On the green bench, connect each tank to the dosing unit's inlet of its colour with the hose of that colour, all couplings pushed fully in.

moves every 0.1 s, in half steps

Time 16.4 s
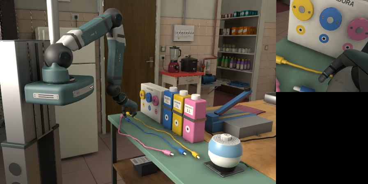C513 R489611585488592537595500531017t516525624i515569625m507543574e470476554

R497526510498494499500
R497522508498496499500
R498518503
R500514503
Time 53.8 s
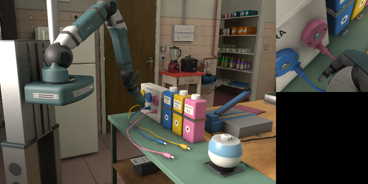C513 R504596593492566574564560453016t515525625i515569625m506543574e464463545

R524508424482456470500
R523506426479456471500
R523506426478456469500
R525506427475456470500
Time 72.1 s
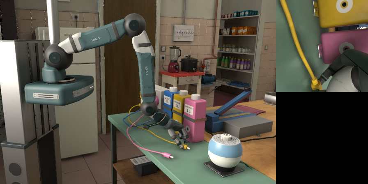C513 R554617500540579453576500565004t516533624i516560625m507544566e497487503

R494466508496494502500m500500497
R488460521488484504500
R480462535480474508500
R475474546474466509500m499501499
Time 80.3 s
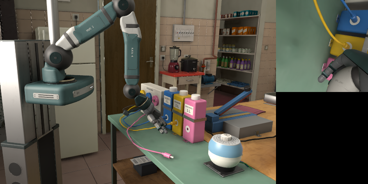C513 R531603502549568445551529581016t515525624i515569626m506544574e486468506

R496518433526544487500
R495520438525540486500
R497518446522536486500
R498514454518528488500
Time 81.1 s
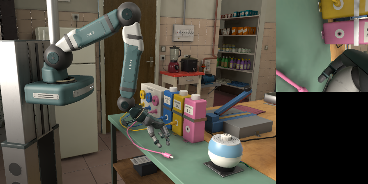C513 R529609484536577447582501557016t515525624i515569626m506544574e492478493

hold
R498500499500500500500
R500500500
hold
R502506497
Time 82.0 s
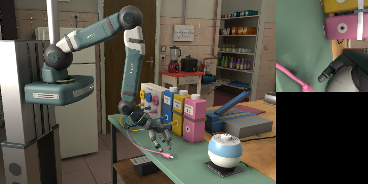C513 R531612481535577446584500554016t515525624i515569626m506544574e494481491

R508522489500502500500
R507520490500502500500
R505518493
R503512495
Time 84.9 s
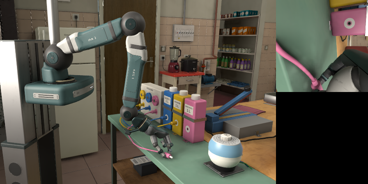C513 R532618479534577445585500553005t516533623i515560625m506544568e496487489

Rm500500497
R500492500
R502480501
R504466508496494502500m500500497
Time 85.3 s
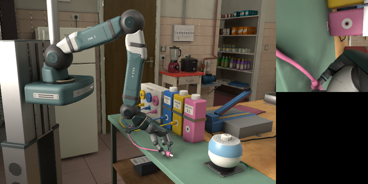C513 R533615479534577445585500553005t516533623i515560625m506544566e495485489

R506460519488484506500
R510464534479472509500
R515476545473464510500
R516486550470458511500
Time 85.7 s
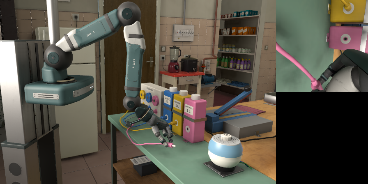C513 R535608486541570442572515568005t516533623i515560625m506544563e492477495

R516490553467456511500
R516492553467456511500
R516492553469456510500
R518490554470456508500
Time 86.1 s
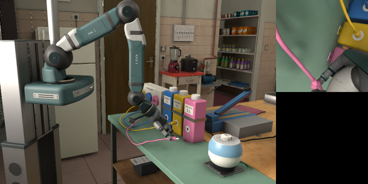C513 R539606497555560442546537581005t516533623i515560625m506544563e490474502

R518490554470456508500
R516490553470456508500
R516490550470456508500
R517492549469456505500
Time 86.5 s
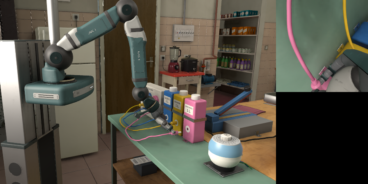C513 R543604506568552448521554581005t516533623i515560625m506544563e488472509

R518494544469456505500
R517498534471458506500
R517502522472462505500
R515506513477468505500
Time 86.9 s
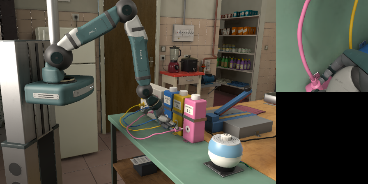C513 R547604514581544461493572569005t516533623i515560625m506544563e488472513

R516508509480474503500
R515506506486480502500
R512504504490486503500
R508502503494492501500
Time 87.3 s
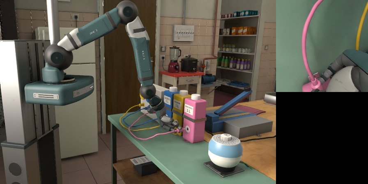C513 R550605516585543468484578560005t516533623i515560625m506544563e489473514

hold
hold
hold
R503500500500502503500t500523491i505474488m500501499
R506500502501502506500
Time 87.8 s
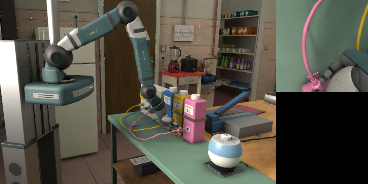C513 R551605516585543468483579560005t516533623i516560625m506545563e489473514

R508500503501502506500
R508500503501502506500
R508500503
R509500504
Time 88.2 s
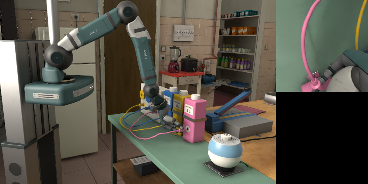C513 R552605516582546467481578560005t516533623i516560625m507545563e489473514

R509500504
R509500504
R507500505
R507500505
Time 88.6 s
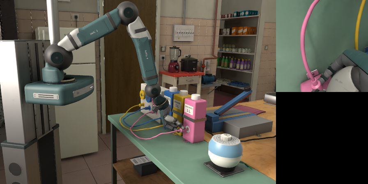C513 R554605517582546467481577560005t516533623i516560625m507545563e489474514

R508498503
R509498504
hold
hold
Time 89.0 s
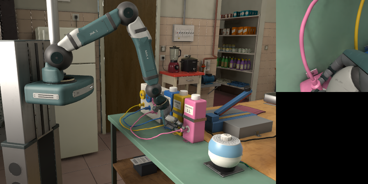C513 R555605517582546467481577561005t516533623i516560625m507545563e489474514

hold
R509500504
R513498506
R517498507
R515496506
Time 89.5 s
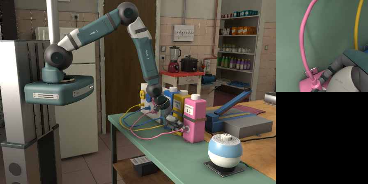C513 R556605518582546467481577561005t517533624i516560625m507545563e489474515

R518496506
R520494507500498497500
R520496507
hold
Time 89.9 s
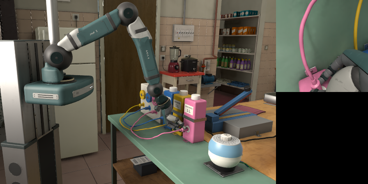C513 R556605518582546467480577560005t518533624i516560625m507545563e489475515

hold
R521494505
R524494507
R527494507t500524491i504475489
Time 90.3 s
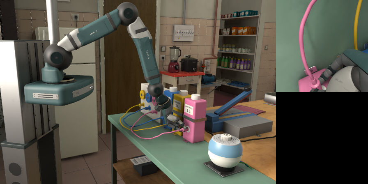C513 R557605519582547468480577560005t518533623i516560625m507545563e489475515

R525492506
hold
hold
R524494505
hold
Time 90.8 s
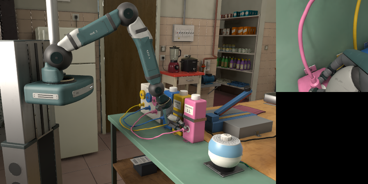C513 R558605519582547468480577560005t520534623i517561625m507545563e490475515

R521494505
R515494503
R508496503
R502496501
R497498500
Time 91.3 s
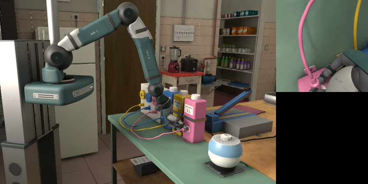C513 R557605519583546468480577560005t520533624i517561625m507545563e489475515

R494498501
R494498501
R496498499500500500500
hold
hold
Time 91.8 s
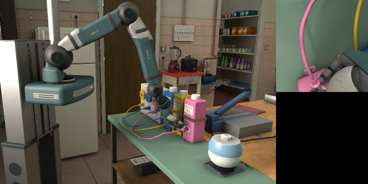C513 R557605519583546468481577560005t518533624i517561625m507545562e489474515

R497496500t500513496i501487495
R499496502t501500500i500499500
R498496503t500498500i500502500
R498496503t500496500i501504500
R498496503t498490500i500510500m500500502
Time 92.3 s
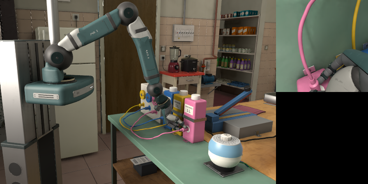C513 R557604519583546468481577560010t519530624i517564625m507545563e489474515

R496496502t498478500i500522500m500499506
R489494502500498500500t497480500i499520500
R480488501m500500506
R464474499500498500500m500500506
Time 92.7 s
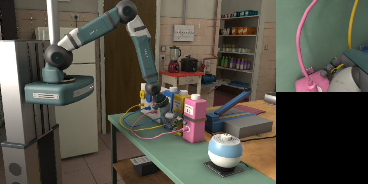C513 R554602520583546469480577560041t516509624i516585626m507544569e488472515

R452458498i499501500m500499505
R441446493508510503500
R439442486515524503500
R443448479521534505500m500500501
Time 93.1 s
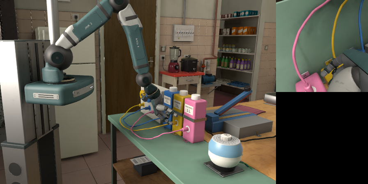C513 R542592518579549464486573567042t516508624i515586626m507543574e479461514

R452458478524540507500
R457462477526544509500
R459464478524544507500
R461466479523538506500
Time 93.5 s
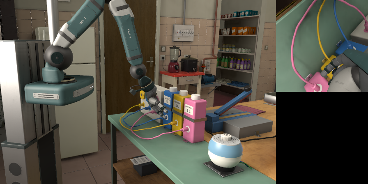C513 R532584513563560452505559580042t516508624i515585626m507544574e470452511

R467470481519534504500
R474476484515528503500
R479482488512524504500
R487486491509516501500
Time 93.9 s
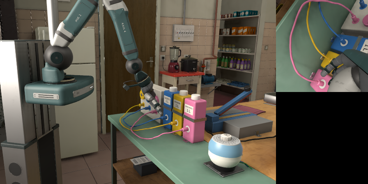C513 R526580511552567448519551584042t515508624i515585626m507544574e463447509

R490490493506510502500
R495494497503506500500
hold
R500500500500500500500
hold
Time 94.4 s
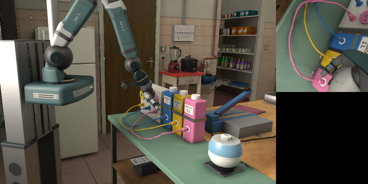C513 R525579510550568447522549584042t515508624i515585626m507544574e461446508

R500502503t500507501i500495500
R498506513499494502500t500513501i500489500
R496510529496486502500i500489500
R495516553493476503500t499509500i500488500
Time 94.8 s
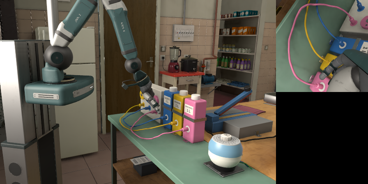C513 R525580514553568449516551585025t516519625i515575626m507544574e462446509

R493522571492468501500t499507500i500494500
R491528589490462503500t500503500i500495500
R489532602490458503500t500501499i500497499
R488534607489456502500t501505499i501493499m500500499
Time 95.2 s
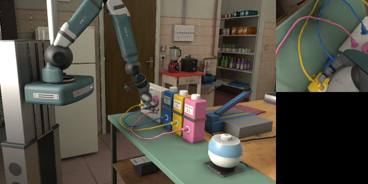C513 R524586532564566461492557582018t515523625i515569625m507544574e465450518

R487536608489456502500t500502500i500499500m499500500
R488534610489456502500t500501500
R492536605489460502500m500500501
R506542585492470501500
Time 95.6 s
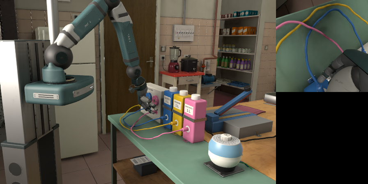C513 R523592551572564474471562573015t515525624i515568625m506543574e468457530

R522548562494482501500
R533546533
R535538513500502500500
R528526502
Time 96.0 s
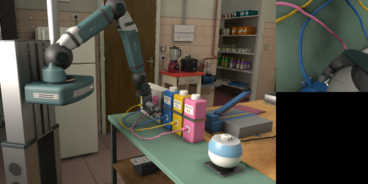C513 R529602559573564478465564569016t515525624i515568626m506543575e475466536

R518518498500504500500
hold
R503502500
R500500500501500498500
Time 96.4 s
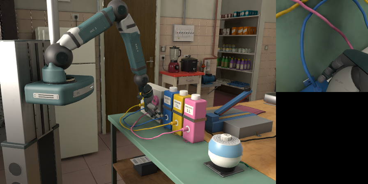C513 R531604559573564476466564569016t515525624i515568626m506543575e477469537

hold
hold
R501500498t500505500i500495500
hold
R501502498t500505500i500494500
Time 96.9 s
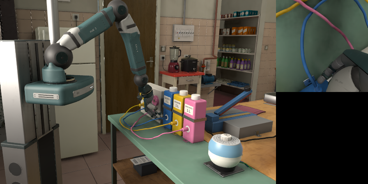C513 R532604559573564477467564569011t515528624i515565626m506543575e477469537

R501502498t500504500i500494500
R501502498t500504500i501494500
Rt500504500i501494500
Rt500504500i501494500
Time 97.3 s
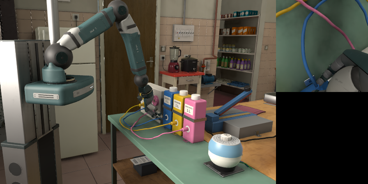C513 R532605559573564477467564569003t515533624i516558626m506543575e477469537

Rt500504500
Rt500504500i500499499
Rt500502499i501495498
R503500500t500506498i501491497m500500498
Rt501510497i502486496m500500497
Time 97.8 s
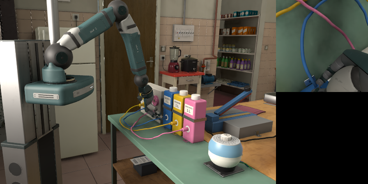C513 R532605559573564477467564569000t516535624i516556626m506544574e477469537

Rt501511496i502486495m500500497
Ri502486495m500500497
Rt500512496m500500497
Rt501512496m500500497
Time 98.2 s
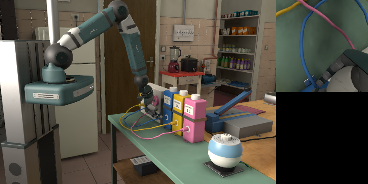C513 R532605559573564476467564569000t516536624i516555626m506544570e477469537

R502498501m500500497
hold
R504498501m500500497
R508498503
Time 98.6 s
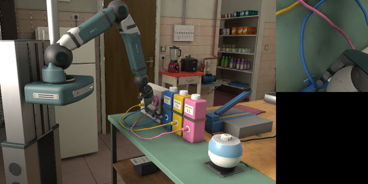C513 R532605559573564476467564569000t516536624i516555626m507544567e477469537

R512496504m500500497
R514496505
R517496504
R521496505m500501498
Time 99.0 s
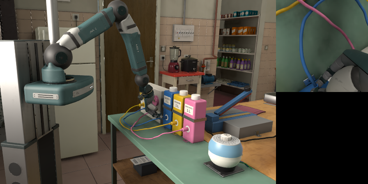C513 R532605559573564476466564569000t517536624i516555626m507544564e477469537

R523496506501502498500
R527496507
R529494508
hold
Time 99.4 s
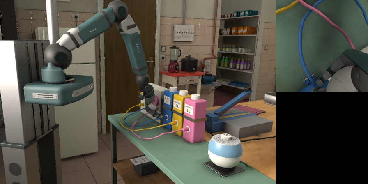C513 R533605559572565475466564569000t517536624i516555626m507545563e478470537

hold
hold
R518496506
R509496504
R502496501502498497500
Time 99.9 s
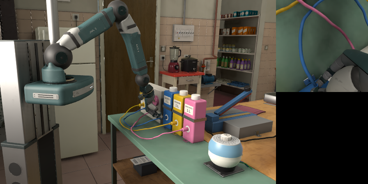C513 R532604559572565476466564569000t517536624i516556626m507545563e477469537

R496496499
R494496498
R494498498
hold
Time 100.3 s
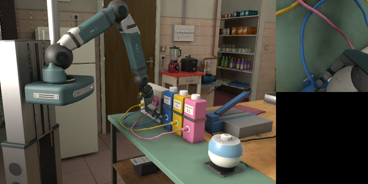C513 R532604559573564476466564569000t516536624i516556626m507545563e477469537

hold
R498498499t500511497
Rt500502499i501496498m500500502
R498496499t499485501i499516501m500500504
R499494502t500477501i499529500m500497508
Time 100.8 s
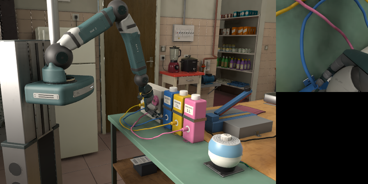C513 R532604559573564477466564569009t515530625i516562626m507545566e477469537

R497494500500498500500t500474500m500499509
R494496501i500517498
R491494499t500492499i500506499m500501504
R482488497500498500500
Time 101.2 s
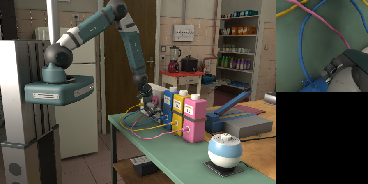C513 R530603560573564477466564569041t515509624i515585625m507544574e476468537

R468472497500496500500
R456456496
R450442491506508502500
R449438489512520504500
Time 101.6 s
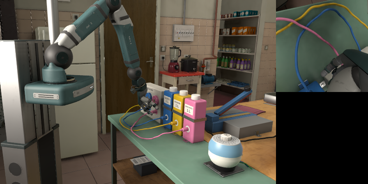C513 R521593558572565477467562572041t515508624i515585625m507544574e469460535

R460444487518532506500
R470456486521538505500
R476462488523542506500
R478464489524542507500
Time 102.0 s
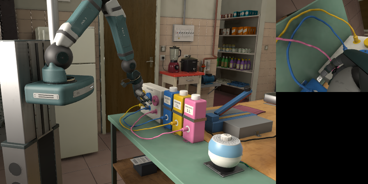C513 R515585556564571470483550585041t515508624i515585625m507544574e460451529

R480466491521538508500
R481472489520534507500
R487476491515528506500
R489482492512522504500
